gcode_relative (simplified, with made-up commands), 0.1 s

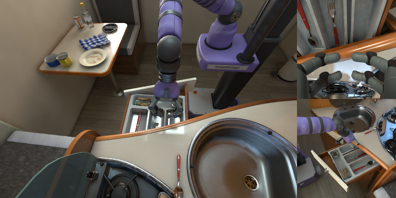R 357 568 941, -1 44 -90, -100 0 1, 17, tips 18 -17 131, 18 16 130, -18 16 130, -18 -16 130. Camera 358 823 1426, 13 -56 -82, -99 -13 -7

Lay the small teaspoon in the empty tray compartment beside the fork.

G91 G1 X-6.2 Y20.6 Z2.2 A0.9 B0.2 C0.0 S19.4
